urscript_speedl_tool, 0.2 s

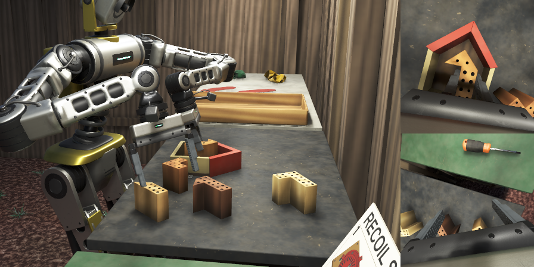R -70 352 920, 24 95 -21, -93 16 -34, 110. L -3 424 1356, 32 95 -4, -10 -1 -100, 33. Base. Camera 505, 0 27 96, 100 1 0

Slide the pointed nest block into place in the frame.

speedl(in_tool([0.000, 0.000, 0.000, 0.00, 0.00, 0.00]), a=5) # right
rq_move(0) # right
speedl(in_tool([0.062, 0.003, 0.007, -0.04, -0.01, 0.13]), a=5) # left
rq_move(201) # left
set_base([0.000, 0.000, 0.00])
